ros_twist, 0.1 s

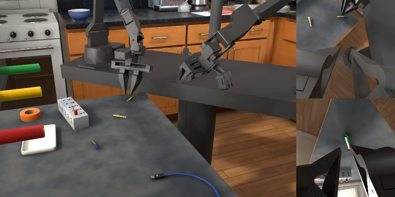R 316 -174 30, 43 3 -90, -6 100 1, 20. L 335 34 111, -18 -63 -76, -96 28 -1, 23. Camera 1178 315 433, -83 -39 -40, -43 90 0

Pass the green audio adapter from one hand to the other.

right_twist: {linear: {x: -0.020, y: 0.014, z: 0.120}, angular: {x: 0.07, y: -0.04, z: 0.01}}
right_gripper: {position: 0.020}
left_twist: {linear: {x: 0.000, y: 0.000, z: 0.000}, angular: {x: 0.00, y: 0.00, z: 0.00}}
left_gripper: {position: 0.023}
